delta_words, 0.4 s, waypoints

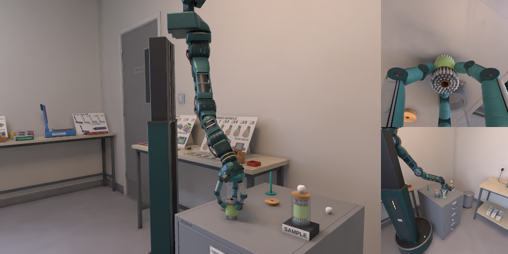R 147 366 968, 0 100 0, -61 0 80, 41, tips 0 -28 153, 25 14 153, -26 15 152. Base. Camera 422, 0 8 100, 100 2 0

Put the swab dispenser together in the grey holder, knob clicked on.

R right 6 up 25 away 1 ccw 1 close 15t500508497i489494496m510494496 B500500500
